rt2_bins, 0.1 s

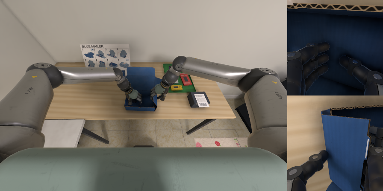R 509 -92 99, 3 27 -96, 3 96 27, 22, tips 0 -20 145, 23 19 147, 0 19 147, -23 19 147. L 519 52 23, -1 -33 -94, 6 94 -33, 17, tips 0 16 142, 23 -19 146, 0 -19 147, -23 -19 147. Base. Head 0 56. Camera 121 -1 698, 56 0 -83, 0 -100 0

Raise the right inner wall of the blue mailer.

0 127 122 134 131 129 128 217 128 128 128 128 128 128 128 128 128 128 128 128 128 128 128 128 128 128 157 128 128 128 128 128 128 128 128 128 128 128 128 128 128 128 128 128
